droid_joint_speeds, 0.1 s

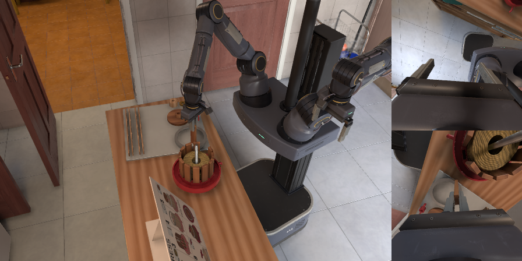R joints -9 37 13 102 -33 54 -67, 446 -91 173, 0 0 -100, 94 34 0, 10. L joints -4 -33 -9 110 -25 100 -9, 180 360 404, 0 0 -100, 0 -100 0, 110. Torso joints 530. Base. Camera 1014 874 1233, -37 -62 -69, -85 52 0

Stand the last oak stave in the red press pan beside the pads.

[-0.42, 0.27, 0.11, -0.10, -0.06, 0.05, 0.24, 1.00, 0.00, 0.00, 0.00, 0.00, 0.00, 0.00, 0.00, 0.00, 0.000, 0.000, 0.000, 0.00]
